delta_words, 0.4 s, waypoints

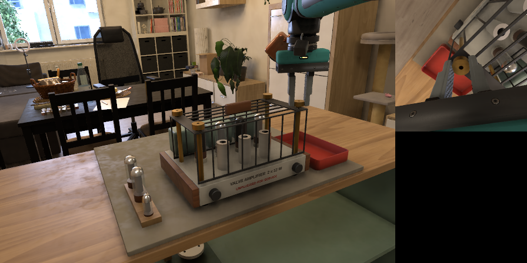R 239 182 672, 1 100 0, -99 1 14, 24. Camera 399, -2 35 94, 100 6 0

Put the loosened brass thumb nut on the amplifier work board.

R up 2 away 1 ccw 62 tipleft 1 close 12
